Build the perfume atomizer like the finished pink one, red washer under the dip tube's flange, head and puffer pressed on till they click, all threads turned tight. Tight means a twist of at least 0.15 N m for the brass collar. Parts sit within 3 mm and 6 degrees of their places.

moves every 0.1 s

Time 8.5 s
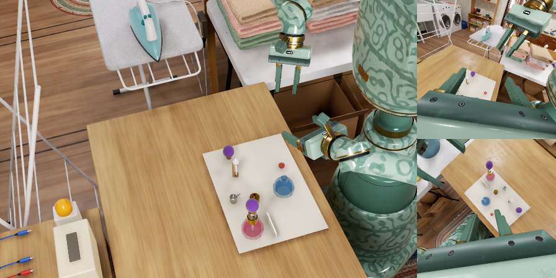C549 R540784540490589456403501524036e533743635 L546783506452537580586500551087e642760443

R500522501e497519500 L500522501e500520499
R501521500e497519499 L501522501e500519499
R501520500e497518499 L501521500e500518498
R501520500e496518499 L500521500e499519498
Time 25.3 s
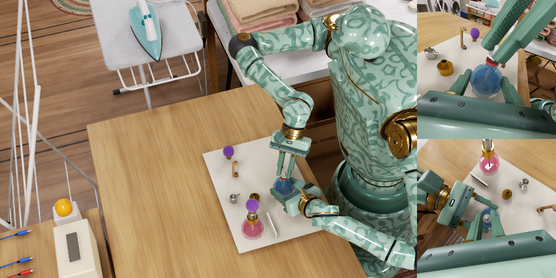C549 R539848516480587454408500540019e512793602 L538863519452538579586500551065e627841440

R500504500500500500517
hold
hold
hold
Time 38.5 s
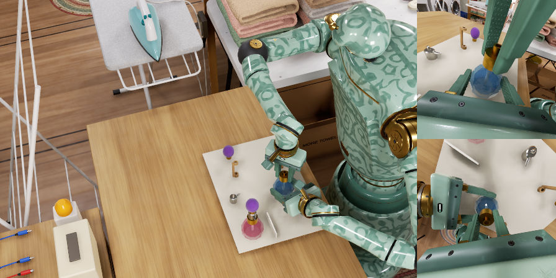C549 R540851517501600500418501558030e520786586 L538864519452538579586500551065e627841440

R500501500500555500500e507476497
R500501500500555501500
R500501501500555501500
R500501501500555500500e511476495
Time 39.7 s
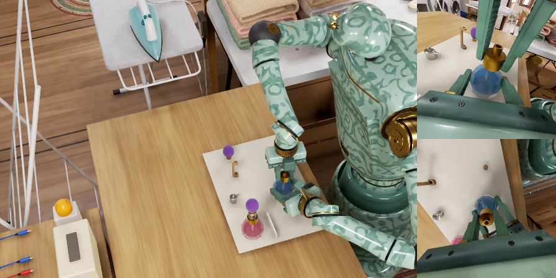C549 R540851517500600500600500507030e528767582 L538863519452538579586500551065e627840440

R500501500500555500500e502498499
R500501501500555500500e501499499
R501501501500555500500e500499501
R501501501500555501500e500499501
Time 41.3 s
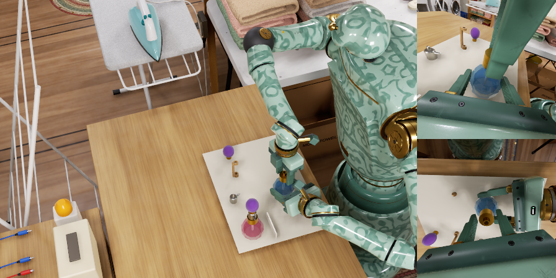C549 R540851517500600500559500419043e523775584 L538864519452538579586500551065e627841440

R500501500500448500500
R501501500500448500500
R501501500500447500500
R501501500500447500500
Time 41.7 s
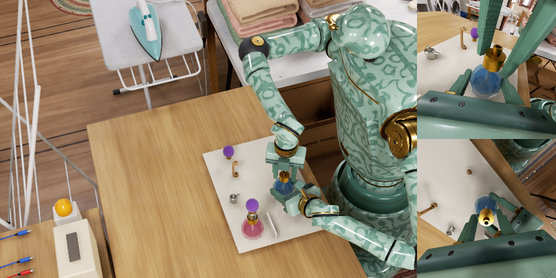C549 R540851517501600500599499485043e520785586 L538864519452538579586500551065e627841440

R501501500500448500500
R500501500500448501500
R500501500500447501500
R501501500500447500500
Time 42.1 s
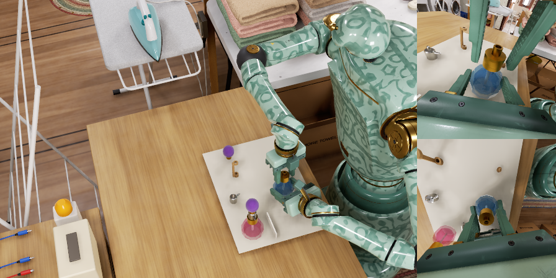C549 R540851517500600500581500559043e518793586 L538864519452538579586500551065e627841440

R501501500500447500500
R500501501500447500500
R501501501500447500500e502521498
R501501500500448500500
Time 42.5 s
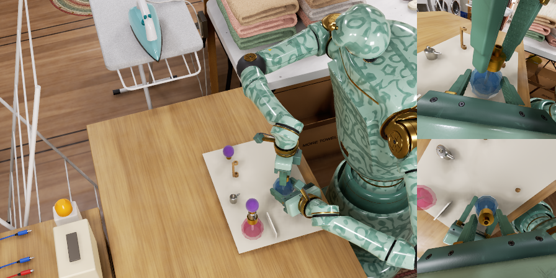C549 R540851517501600500515500599043e518802586 L538864519452538579586500551065e627841440

R501501500500448501500
R500501500500447501500
R500501500500447500500e505521497
R501501500500447500500
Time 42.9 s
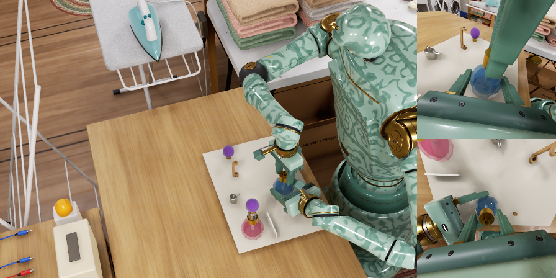C549 R540851517501600500441500581043e520811585 L538864519452538579586500551065e627840440

R501501500500448500500
R500501500500448500500
R500501500500451500500e503510498
R501501500500469500500
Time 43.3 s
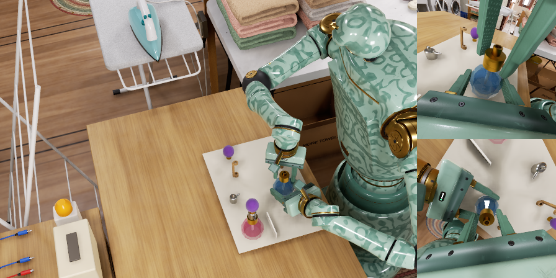C549 R540851517501600500402501517043e522817584 L538864519452538579586500551065e627841440

R501501500500489501500
hold
R500501501500500500484
hold
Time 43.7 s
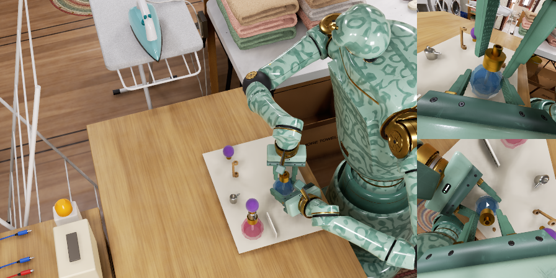C549 R540851517500600500400500507043e522817584 L538864519452538579586500551065e627841440

hold
hold
hold
hold
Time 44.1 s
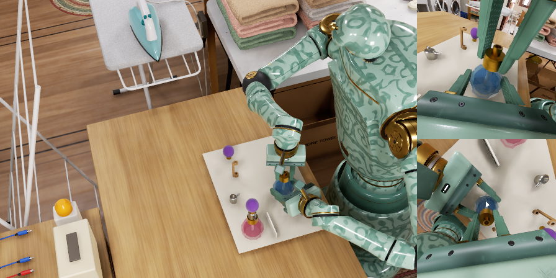C549 R540851517500600500400500507030e522817584 L538863519452538579586500551065e627841440

hold
R501501500500500500495
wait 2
R501501500500522500500
R501501500500544500500
R501501500500552500500
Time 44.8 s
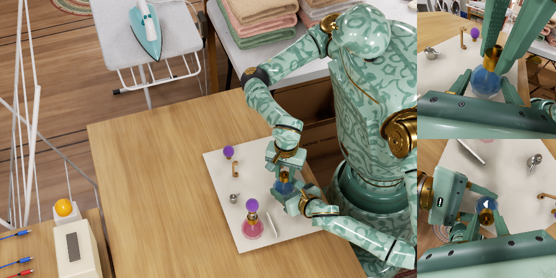C549 R540851517500600500412500547030e521814585 L538863519452538579586500551065e627841440

R501501500500552500500e495482503
R501501500500553500500
R501501500500553500500
R501501500500553500500
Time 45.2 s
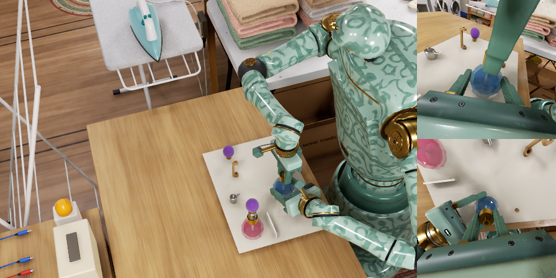C549 R540851517500600500470500596030e519805586 L538863519452538579586500551065e627841440

R501501500500553500500e498482502
R501501500500553500500
R501501500500552500500
R501501500500552500500
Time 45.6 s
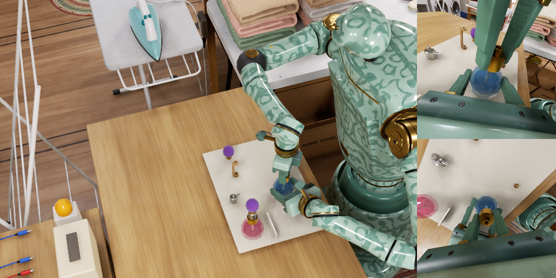C549 R540851517500600500546500589030e518797586 L538863519452538579586500551065e627841440

R500501500500553500500
R500501501500553500500
R500501501500553500500
R501501500500553500500
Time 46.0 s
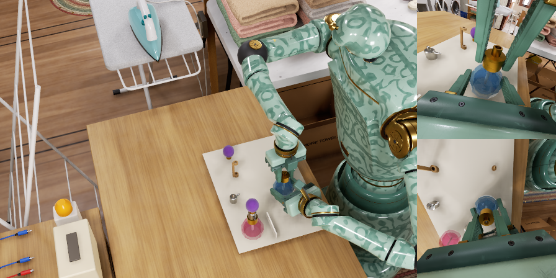C549 R540851517501600500596500529030e519787586 L538864519453538579586500551065e627841440

R501501500500553500500
R500501500500552500500
R500501501500552500500
R500501501500553500500
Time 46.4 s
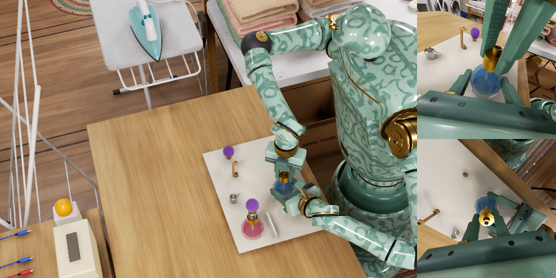C549 R540851517501600499589499453030e522778585 L538864519453538579586500551065e627841440

R500501501500553500500
R500501500501553500500
R500501501501553500500
R500501501500552501500e511483495
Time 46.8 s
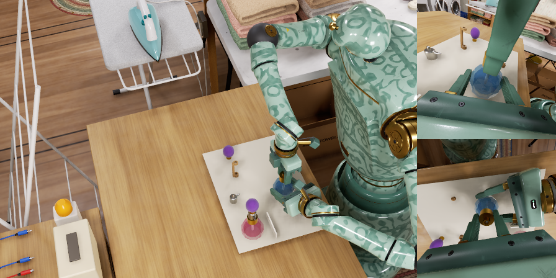C549 R540851517501600500529500404030e526769583 L538864519452538579586500551065e627841440

R500501501500549501512e506492496
R500501501500531500500
R500501500500508500500
R501500500500479500500
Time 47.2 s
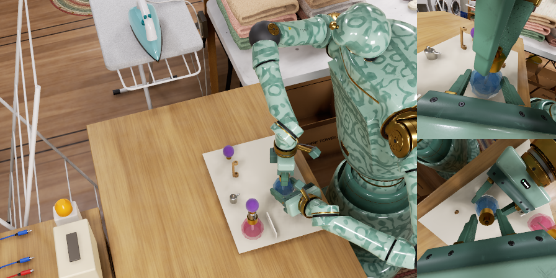C549 R540852517500600500498500400042e528767582 L538863519452538579586500551065e627840440

R501500500500457500500
R500501500500447500500
R500501500500446500500
R501501500500446500500
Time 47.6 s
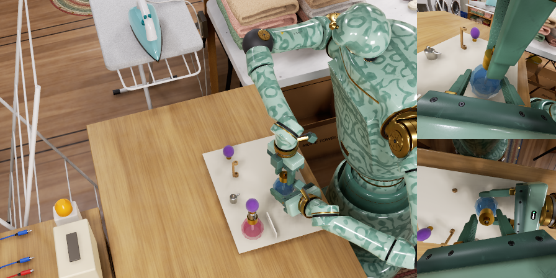C549 R540851517501600500568499427042e523776584 L538864519452538579586500551065e627840440

R501501500500446500500
R500501500500446500500
R500501500500446500500
R500501500500446500500
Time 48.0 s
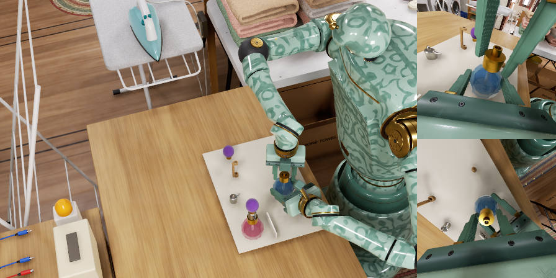C549 R540851517501600500600499498042e520785586 L538864519452538579586500551065e627840440

R501501500500446501500
R501501500500446501500
R501502501500446500500
R500502501500446500500
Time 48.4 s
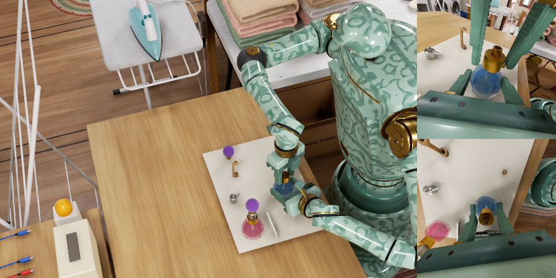C549 R540852517500600500571500571042e518794586 L538864519452538579586500551065e627840440

R500501500500446500500
R501500500500446500500e500522498
R501501500500446500500
R501501500500446500500
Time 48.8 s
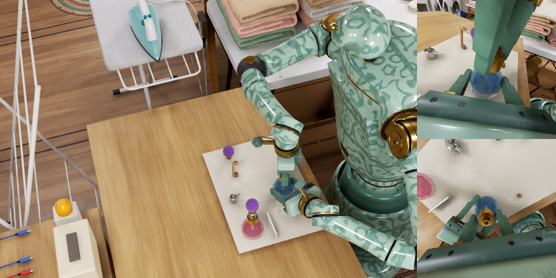C549 R540852517501600500498500600042e518803586 L538864519453538579586500551065e627841440

R501501500500446500500
R501501500500446500500e505521497
R500501500500446500500
R500501500500446501500
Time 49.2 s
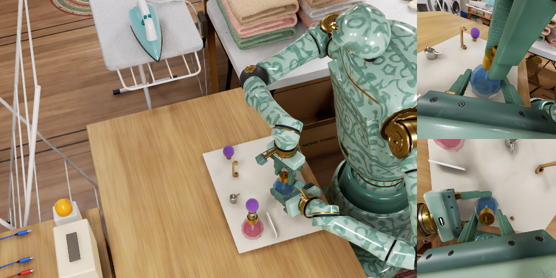C549 R540851517501600500426501568042e520812585 L538864519452538579586500551065e627840440

R501501500500446501500
R501501500500446500500
R500501500500446500500e502505499
R500501501500446500500e499498501
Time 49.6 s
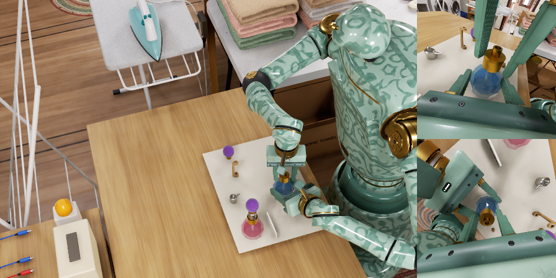C549 R540851517500600500400500494042e522817584 L538864519452538579586500551065e627840440

R500501501500449500500
R500501500500468500500
R501501500500489500500
hold
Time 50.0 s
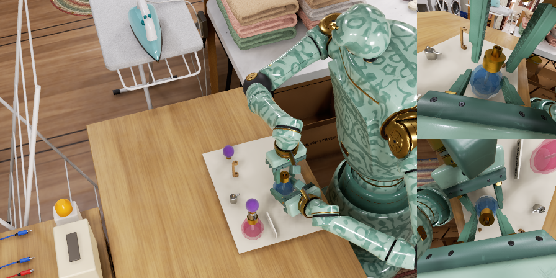C549 R540852517500600500410500457042e523819584 L538864519452538579586500551065e627840440

R500501501500500500484
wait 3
R501501500500500500495
hold
hold
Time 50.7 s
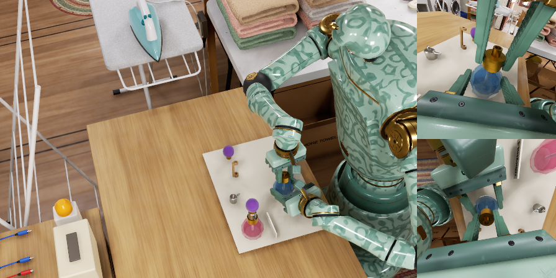C549 R540852517500600500410500456030e523819584 L538863519452538579586500551065e627840440

R500501500500523500500
R500501500500545500500
R500501500500554500500
R501501501500554500500
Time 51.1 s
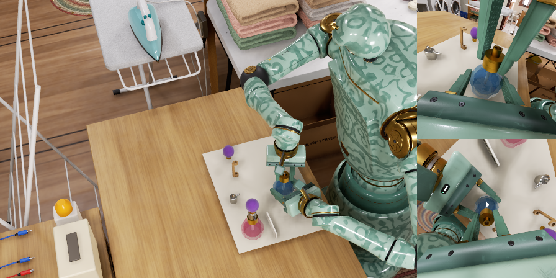C549 R540852517500600500402500518030e520813585 L538864519453538579586500551065e627840440

R501501501500554500500
R501501501500554500500
R501501501500554500500
R501501500500554500500e499481500
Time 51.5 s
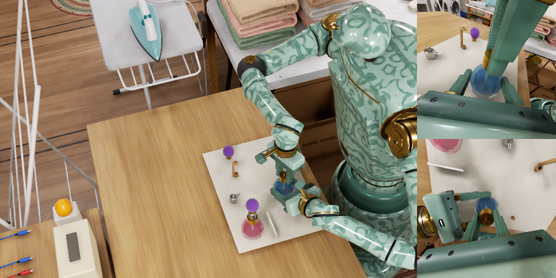C549 R540852517500600499444501583030e518803586 L538863519453538579586500551065e627840440

R501501500500554500500
R501501500500554500500
R501501500500554500500
R501501500500554500500
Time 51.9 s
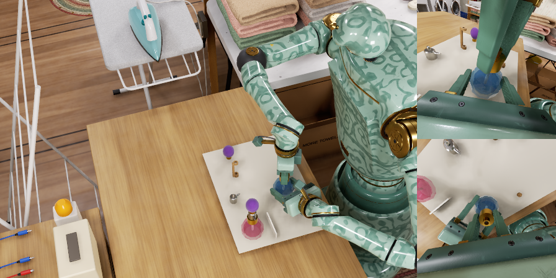C549 R540852517500600500521500598030e518794586 L538863519452538579586500551065e627840440

R501501500500554500500
R501501500500554500500
R501501500500554500500
R500501500500554500500
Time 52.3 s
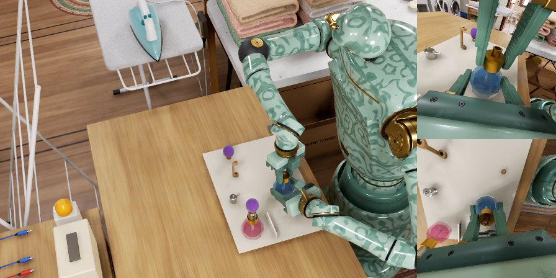C549 R540852517500600500585500552030e520785586 L538863519452538579586500551065e627840440

R500501500500554500500
R500501500500554500500
R500501500500554500500
R500501500500554500500
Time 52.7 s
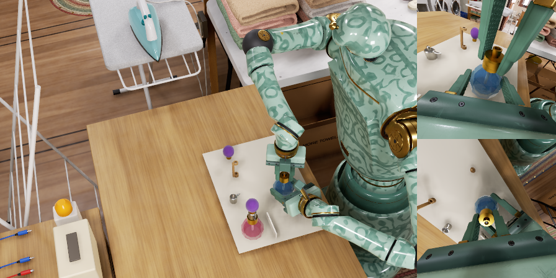C549 R540852517500600500597500475030e523776584 L538863519452538579586500551065e627840440

R500501500500554500500
R500501501500554500500
R500501501500554500500e510483497
R500501500500554500500e507490497
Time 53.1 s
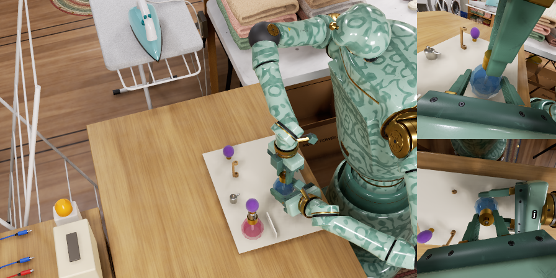C549 R540852517501600500549500413030e527768582 L538864519452538579586500551065e627841440

R500501500500554501500e503495500
R500501500500551501512e500500500
R500501501500532500500
R500501501500512500500
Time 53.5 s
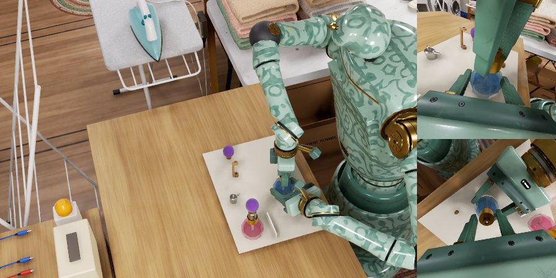C549 R540852517500600500492500400042e528767582 L538864519452538579586500551065e627841440

hold
R501501500500496500500
R501500500500477500500
R500500500500457500500
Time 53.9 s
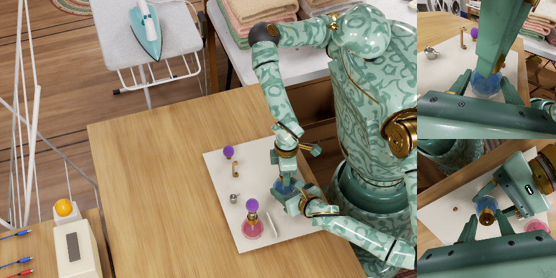C549 R540852517500600500506500400042e527768582 L538864519452538579586500551065e627841440

R500501500500447500500
R500502500500446500500
R501501500500446500500
R501501500500446500500
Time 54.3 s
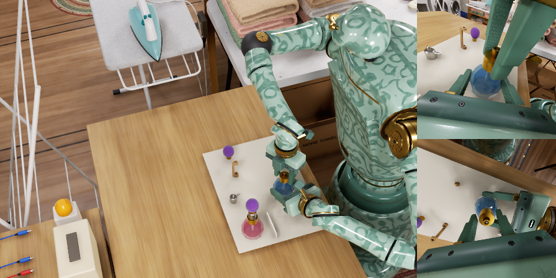C549 R540852517500600500575500434042e522778585 L538864519452538579586500551065e627840440

R500501500500446500500
R500501500500446500500
R500501500500446500500
R501501500500446500500
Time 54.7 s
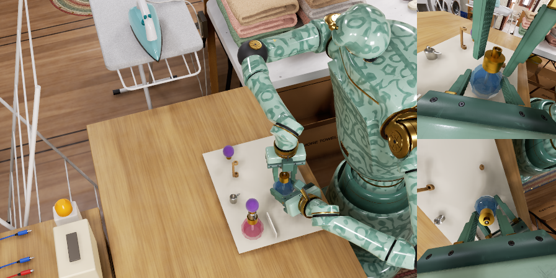C549 R540852517501600500598499518042e519787586 L538864519452538579586500551065e627840440

R501501500500446501500
R501501501500446501500
R501501501500446500500
R501501500501446500500
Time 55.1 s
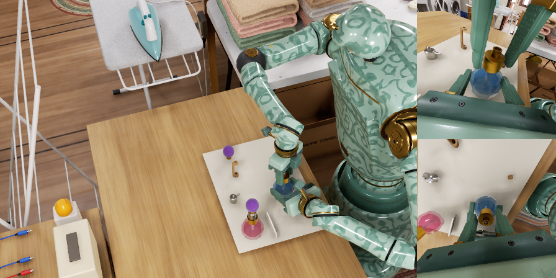C549 R540852517501600500555500584042e518796586 L538864519452538579586500551065e627840440

R500501500500446500500
R500501500500446500500e502523499
R500501500500446500500
R501501500500446500500
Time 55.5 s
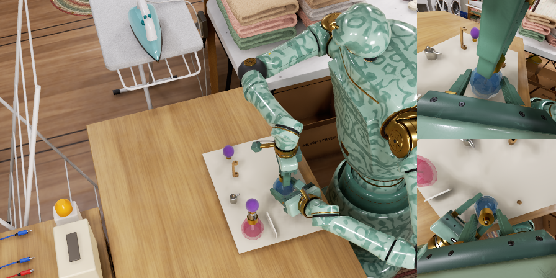C549 R540852517501600500478500597042e519805586 L538864519452538579586500551065e627840440

R501501500500446500500
R501501500500446500500
R500501500500446500500e505521497
R500501500500446500500
